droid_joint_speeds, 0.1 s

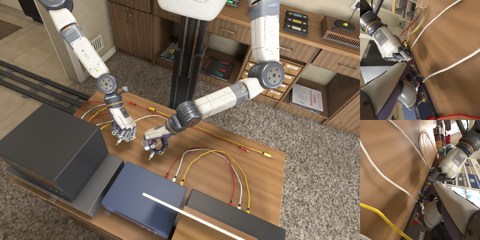R joints 66 33 -116 87 8 -18 24, 558 -95 864, 54 -13 -83, 12 99 -7, 1, tips 17 35 106, 19 57 108, 7 45 62, -10 43 56, -22 41 51. L joints 35 26 -64 81 49 -34 -60, 570 44 864, 55 5 -83, 2 100 8, 1, tips 17 -35 107, 19 -57 109, 7 -45 63, -10 -43 56, -22 -42 51. Torso joints 870. Camera 916 187 1572, -60 -10 -79, -30 95 10

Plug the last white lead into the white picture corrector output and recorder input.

[-0.02, -0.25, -0.13, -0.59, 0.19, 0.46, 0.03, 1.00, 0.000, 0.000, 0.000, 0.000, 0.000, 0.000, 0.000, 0.000, 0.000, 0.000, 0.000, 0.000, 0.000, 0.000, 0.000, 0.11, -0.24, -0.09, -0.60, 0.59, 0.23, -0.64, 1.00, 0.000, 0.000, 0.000, 0.000, 0.000, 0.000, 0.000, 0.000, 0.000, 0.000, 0.000, 0.000, 0.000, 0.000, 0.000, 0.001]
